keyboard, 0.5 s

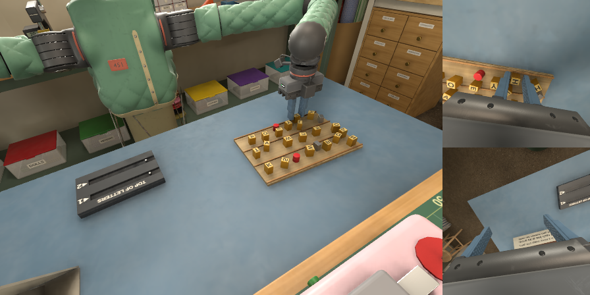R -590 168 295, 0 100 0, 93 0 36, 110. L 192 408 591, 0 100 0, 94 0 35, 26. Camera 442, -6 66 75, 100 8 0

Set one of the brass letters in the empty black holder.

L> f2 x16
